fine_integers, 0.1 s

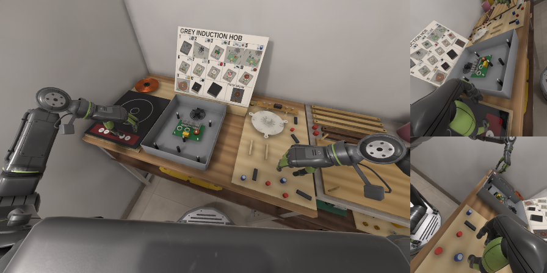R 283 -278 93, 1 0 -100, 27 96 0, 22, tips 15 21 124, 15 73 125, 6 44 74, -10 41 66, -22 39 60. L 417 337 110, 4 -2 -100, -48 88 -4, 37, tips 15 -21 124, 23 -73 125, 7 -72 125, -10 -40 66, -22 -39 60. Base. Head 3 55. Camera 92 3 555, 58 3 -82, 5 -100 0
28284,-27776,9329,4204,31061,43,2244,1527,2079,12401,1530,7279,12544,602,4367,7417,-968,4065,6570,-2165,3915,5974,41724,33690,11030,-7648,30137,-441,3683,1492,-2067,12428,2321,-7268,12540,665,-7232,12484,-1027,-4007,6578,-2172,-3877,5952,0,0,0,484,9568

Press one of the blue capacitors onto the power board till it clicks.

27213,-29552,6217,4166,31092,-7,2269,1527,2020,12409,1509,7267,12543,589,4401,7384,-968,4065,6577,-2150,3916,5984,41739,33688,11035,-7648,30138,-452,3676,1493,-2082,12403,2322,-7334,12533,668,-7238,12480,-1034,-4005,6565,-2142,-3870,5958,14,-1,-3,487,9567
